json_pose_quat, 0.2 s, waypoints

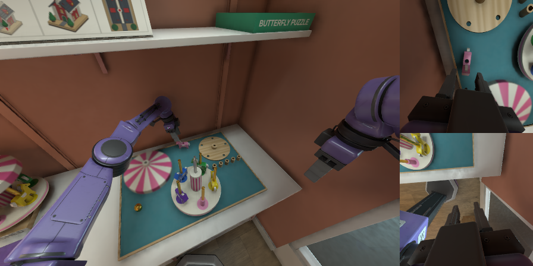R 332 -304 1113, 0 1 -100, 50 -87 0, 35. L 692 145 893, 1 -24 -97, -100 -3 0, 45. Base. Camera 133 1 1426, 74 2 -67, 2 -100 0
{"right": {"position": [0.332, -0.304, 1.113], "rotation": [0.003, -0.966, -0.257, -0.003], "gripper": 0.035}, "left": {"position": [0.692, 0.145, 0.893], "rotation": [0.083, 0.712, -0.692, 0.087], "gripper": 0.045}, "base": [0.000, 0.000, 0.000]}

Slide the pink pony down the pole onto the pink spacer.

{"right": {"position": [0.332, -0.305, 1.114], "rotation": [-0.001, -0.966, -0.258, 0.000]}, "left": {"position": [0.693, 0.145, 0.887]}}
